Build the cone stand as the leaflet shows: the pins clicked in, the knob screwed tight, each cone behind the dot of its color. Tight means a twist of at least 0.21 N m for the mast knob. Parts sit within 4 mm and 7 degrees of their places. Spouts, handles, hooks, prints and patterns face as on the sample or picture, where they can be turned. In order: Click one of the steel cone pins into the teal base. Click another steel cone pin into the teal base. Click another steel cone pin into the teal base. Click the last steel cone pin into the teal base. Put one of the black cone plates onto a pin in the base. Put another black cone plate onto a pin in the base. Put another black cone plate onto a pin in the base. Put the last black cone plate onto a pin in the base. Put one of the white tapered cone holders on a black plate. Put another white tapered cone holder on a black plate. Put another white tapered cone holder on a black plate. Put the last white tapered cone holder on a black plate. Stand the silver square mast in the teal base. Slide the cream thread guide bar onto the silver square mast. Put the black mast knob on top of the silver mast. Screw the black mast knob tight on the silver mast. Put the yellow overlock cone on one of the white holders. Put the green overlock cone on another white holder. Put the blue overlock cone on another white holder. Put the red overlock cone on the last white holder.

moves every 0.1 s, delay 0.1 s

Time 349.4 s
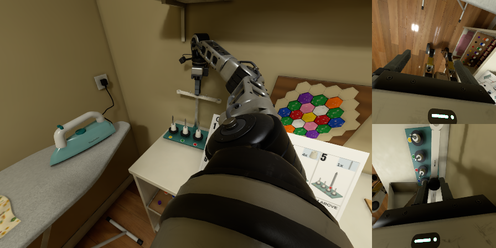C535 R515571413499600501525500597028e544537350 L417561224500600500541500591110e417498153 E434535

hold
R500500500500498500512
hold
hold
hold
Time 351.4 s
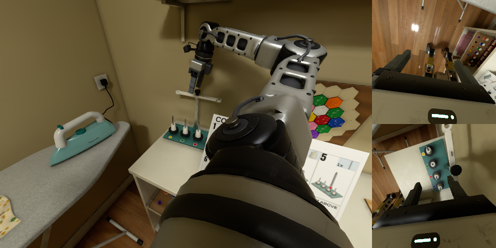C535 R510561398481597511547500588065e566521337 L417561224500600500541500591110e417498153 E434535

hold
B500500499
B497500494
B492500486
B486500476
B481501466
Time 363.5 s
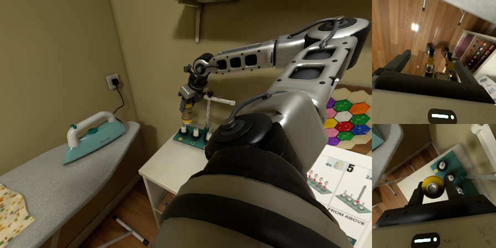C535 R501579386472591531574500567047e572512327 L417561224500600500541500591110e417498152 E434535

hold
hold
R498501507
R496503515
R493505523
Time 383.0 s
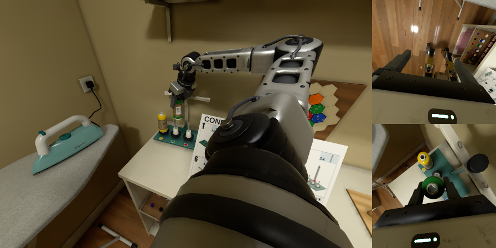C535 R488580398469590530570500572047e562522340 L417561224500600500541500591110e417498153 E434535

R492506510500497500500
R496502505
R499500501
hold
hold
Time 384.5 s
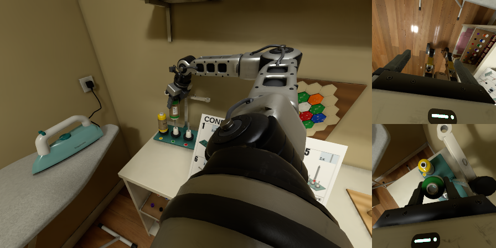C535 R485584401468590529567500574047e559525342 L417561224500600500541500591110e417498153 E434535

R500514499
R500518500
R500522500
R500528500
R500532500
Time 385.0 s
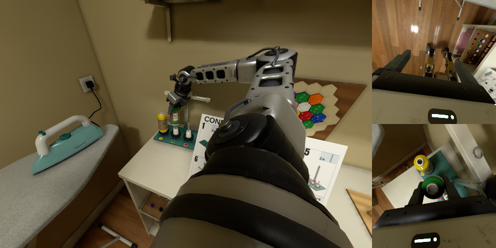C535 R485595401468590529567500574047e557526343 L417561224500600500541500591110e417498153 E434535

R500530500
R501524500
R500517500
R500511500
R500505500
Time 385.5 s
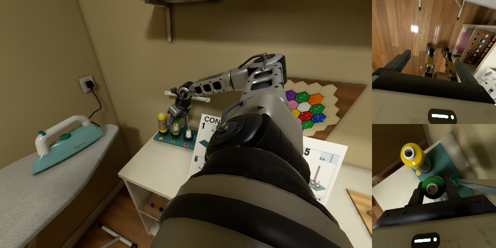C535 R485608401468590529567500574047e554530345 L417561224500600500541500591110e417498153 E434535

hold
hold
R500500500500500500513
hold
hold
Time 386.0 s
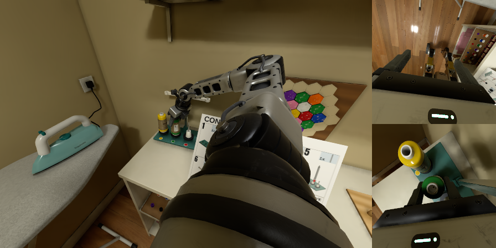C535 R485609401468590529567500574061e554530345 L417561224500600500541500591110e417498153 E434535

hold
R500495500
R500486500
R500474500
R500461499
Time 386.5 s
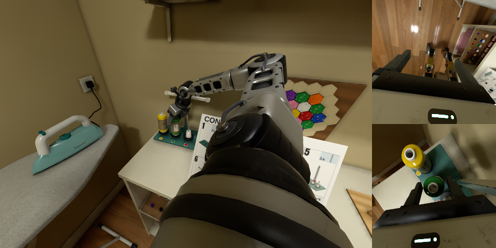C535 R485605401468590529567500574060e555529345 L417561224500600500541500591110e417498153 E434535

R500453500
R500450500e509495494
R501449499500500500505
R504449500501501500500
R510452498501503501500
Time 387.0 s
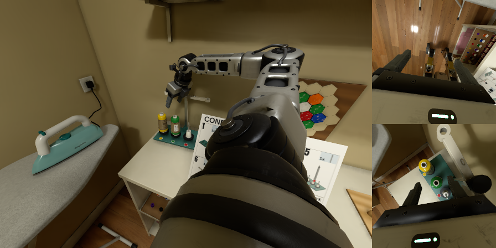C535 R485578401468590529567500574065e560524341 L417561224500600500541500591110e417498153 E434535

R519456496502505502500
R527468494502506503500
R531483492503507504500
R526497494503507503500
R515507497502504501500
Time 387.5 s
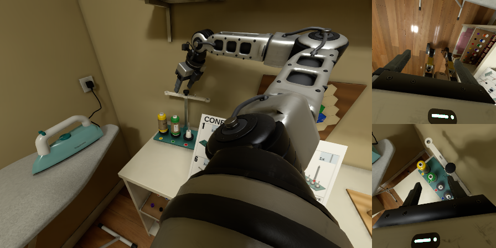C535 R499561398467587538576500565065e571515330 L417561224500600500541500591110e417498153 E434535

R506510499500502500500
hold
R501501500500500500500
hold
hold
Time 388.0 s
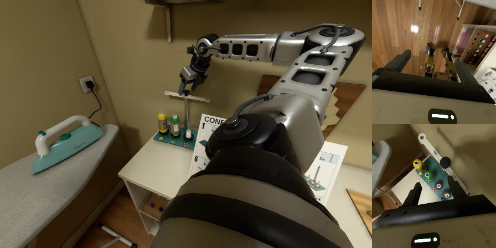C535 R501564398468586539577500564065e573515328 L417561224500600500541500591110e417498153 E434535

B499500498
B496500492
B491500483
B487500473
R502500500 B483501465
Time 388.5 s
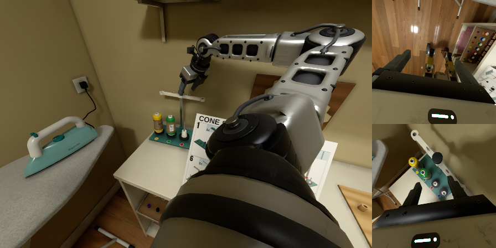C535 R501564398468587539577500564065e571515329 L418561224500600500541500591110e417498152 E434535

R502500500 B479501457
L500500500 B475501450
L501500501 B472501443
R501500500 B469502437
B466502432
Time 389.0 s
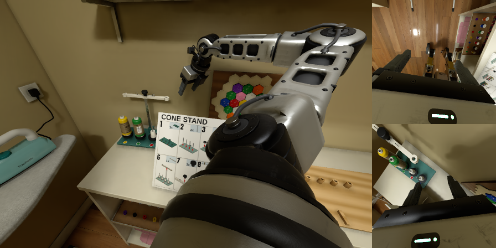C536 R501564397468587539577500564065e573515328 L417561225500600500541500591110e417498153 E434535

B464502427
B463503424
R501500500 B462503422
B461503421
B461503421
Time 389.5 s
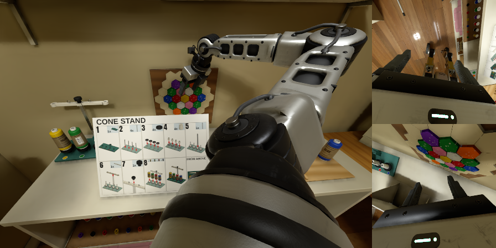C536 R502564398468587539577500564065e568515331 L417561225500600500541500591110e417498151 E434535

B462503422
B463503424
B464502426
B466502430
B468502435
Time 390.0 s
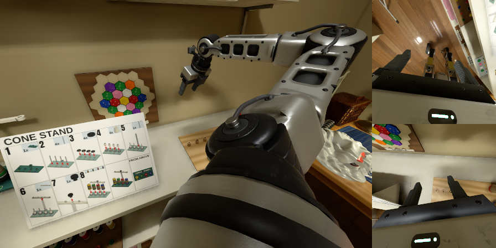C536 R502564398468586539577500564065e573515328 L417561225500600500541500591110e417498153 E434535

B471502441
B474501448
R498500500 B478501455
B482501463
B486500471
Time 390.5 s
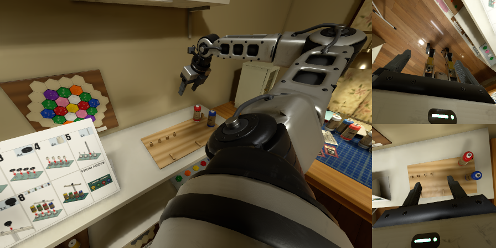C535 R501564398468586539577500564065e570515329 L417561225500600500541500591110e417498152 E434535

L499500499 B490500479
R499500500 B494500488
R498500500
hold
hold
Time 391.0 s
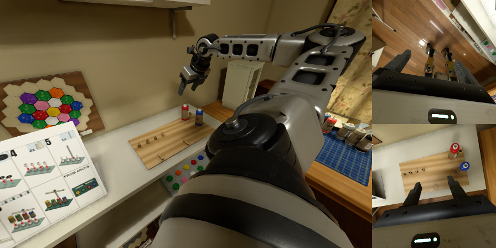C535 R501564398468586539577500564065e573515328 L417561224500600500541500591110e417498153 E434535

hold
hold
R503505505
R506512512501501501500
R510519521501503501500
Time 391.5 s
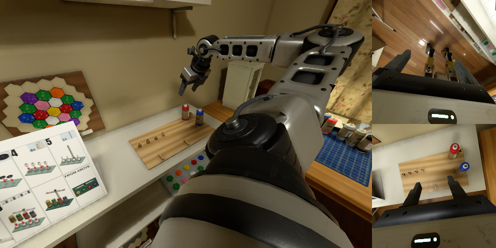C535 R502566400468586539577500563065e572515329 L417561224500600500541500591110e417498153 E434535

R514525527501503501500
R516529530502503501500
R517530532502504501500
R518530533502504501500
R518531533502504501500
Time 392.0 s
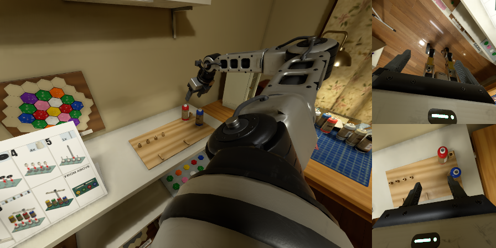C535 R511582417469584544581500558065e568521335 L417561224500600500541500591110e417498153 E434535

R518531532502504501500
R517530531502504501500
R514528527502503501500
R511526522502503501500
R507520514
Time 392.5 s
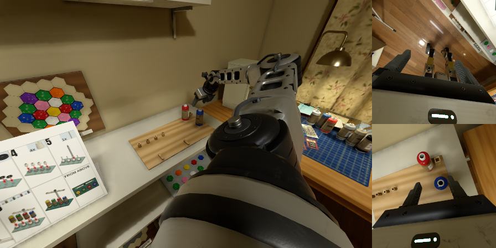C535 R519597432470583548585500553065e562528341 L417561224500600500541500591110e417498153 E434535

R504514506
R502507502
hold
hold
hold
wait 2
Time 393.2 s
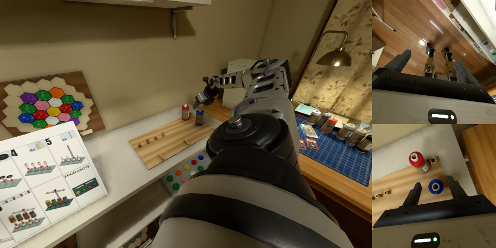C535 R520602434470582549585500552065e558532343 L417561224500600500541500591110e417498153 E434535

hold
R499501500
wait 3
R500507500
R500514500
R500521500
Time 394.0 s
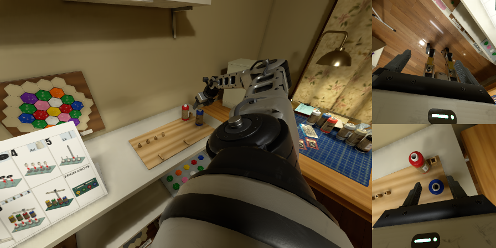C535 R520604434470582549585500552065e557533344 L417561224500600500541500591110e417498153 E434535

R500525499
R500523500
R500518500
R501513500
R500509500
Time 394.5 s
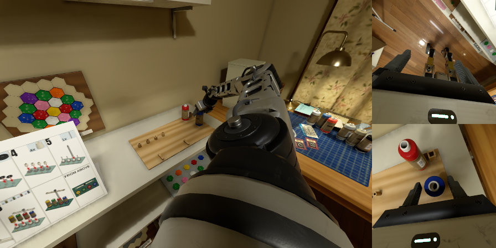C535 R520616434470582549585500552065e553536346 L417561224500600500541500591110e417498153 E434535

R500504500
hold
hold
R500500500500500500478
hold
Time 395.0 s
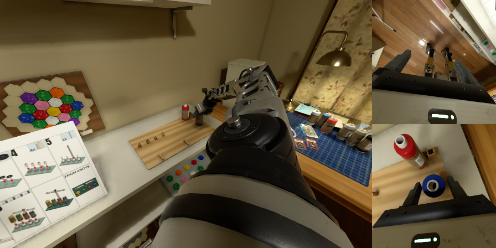C535 R520617434470582549585500552063e552537346 L417561224500600500541500591110e417498153 E434535

hold
hold
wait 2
R499491499
R496482497500498500500
R487475488500494500500
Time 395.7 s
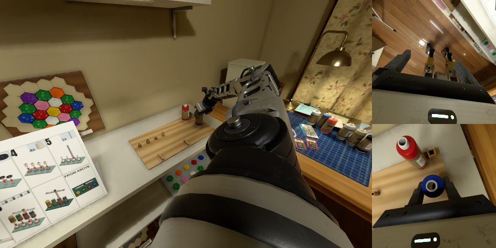C536 R520615434470582549585500553047e553536346 L417561224500600500541500591110e417498153 E434535

R477472479500489500500
R471473474500487500500e518490489
R468476472500486501500
R467477471500485501500
R467477470500484500500
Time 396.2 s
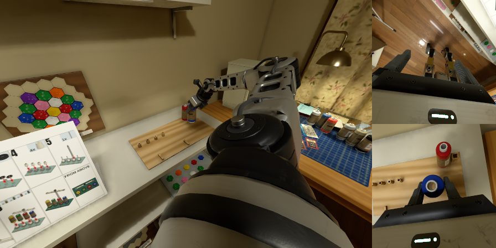C535 R504600420459582540569500572047e563529340 L417561224500600500541500591110e417498153 E434535

R467478470500485500500
R468478471499485500500
R468478470499485500500
R468477470500485500500
R468477471500485501500
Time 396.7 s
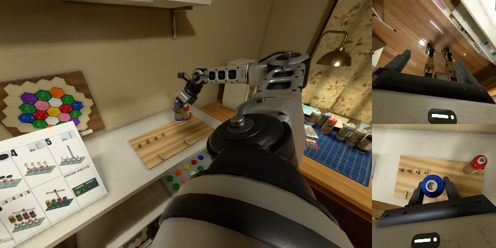C535 R486587403450582526545499589047e564527339 L417561224500600500541500591110e417498153 E434535

R467478471500485501500
R468478470500485500500
R469478470499485500500
R472479473499486500500
R475482476500488500500
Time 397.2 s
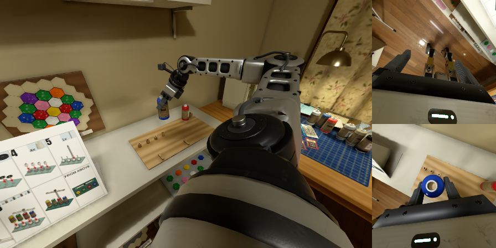C535 R470576388444582512521500598047e562528341 L417561224500600500541500591110e417498153 E434535

R482487483500492500500
R488492489500495501500
R494496495500497501500
hold
R500500500
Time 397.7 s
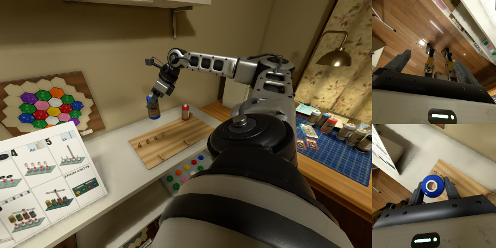C535 R463571381443582505509500600047e558530344 L417561224500600500541500591110e417498153 E434535

hold
B501500501
B503500506
B508500515
B514500526
R498500500 B520501537
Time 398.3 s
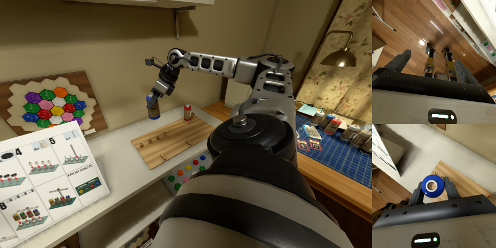C535 R463571381443582505509500600047e557530344 L417561224500600500541500591110e417498153 E434535

B524501546
L499500499 B529501555
R499500500 B533502562
R498500500 B536503568
L499501499 B538503572
